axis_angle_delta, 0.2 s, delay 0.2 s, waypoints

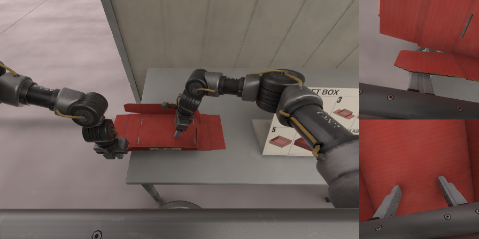R 511 14 817, 0 26 -97, 100 0 0, 72. L 370 252 823, 0 0 -100, -1 -100 0, 0. Base. Head 0 55. Camera 120 0 1447, 58 0 -82, 0 -100 0

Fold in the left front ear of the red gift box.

right position: -0.1 0.0 -0.8
left position: 6.3 0.4 0.0; rotation: -0.16 0.13 0.98 1.8
base: 0.0 0.0 0.0
head: -0.4 -0.1
